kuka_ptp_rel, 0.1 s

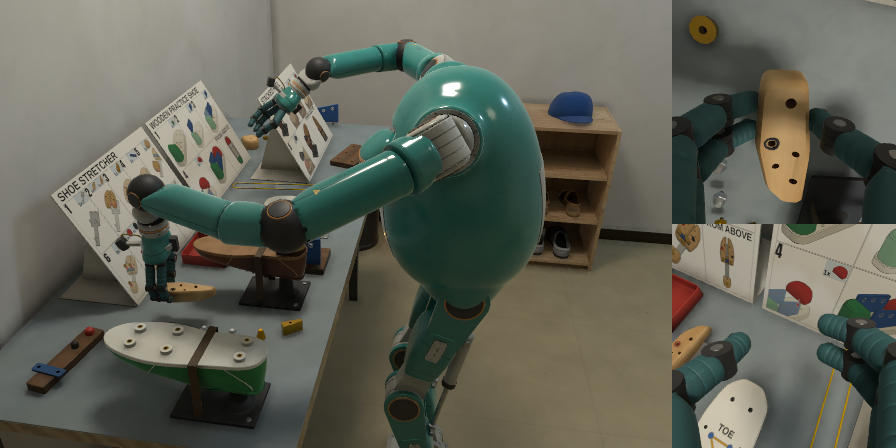R joints 44 83 -37 119 69 -42 114, 522 -262 221, 67 38 -63, 49 -87 0, 47, tips 0 -33 145, 12 32 147, -12 32 146. L joints 63 51 -44 65 -106 92 -64, 559 333 77, 0 -8 -100, 10 -99 8, 32, tips 0 24 145, 12 -24 146, -12 -26 146. Torso joints 487. Base. Camera 12 1361 834, 15 -86 -48, -98 -17 0

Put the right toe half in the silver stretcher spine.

R: PTP_REL {A1 0.00, A2 -0.13, A3 -0.10, A4 -0.11, A5 -0.02, A6 -0.03, A7 -0.06}
R: GRIP(47.4)
L: PTP_REL {A1 1.42, A2 -0.33, A3 2.25, A4 -0.59, A5 -0.68, A6 2.85, A7 5.40}
L: GRIP(16.8)
